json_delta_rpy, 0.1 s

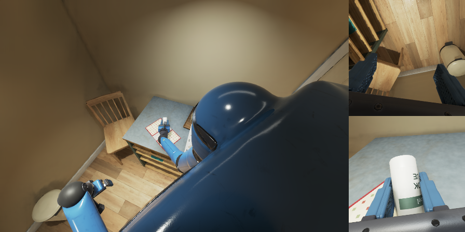R 553 -490 53, 62 -74 -28, -77 -64 0, 41. L 420 119 204, 19 -4 -98, 17 99 -1, 94. Base. Head -50 50. Camera 79 -59 902, 41 -49 -77, -77 -64 0

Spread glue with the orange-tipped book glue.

{"right": {"position": {"x": -0.6, "y": -6.2, "z": -0.3}, "grip": 0.36}}
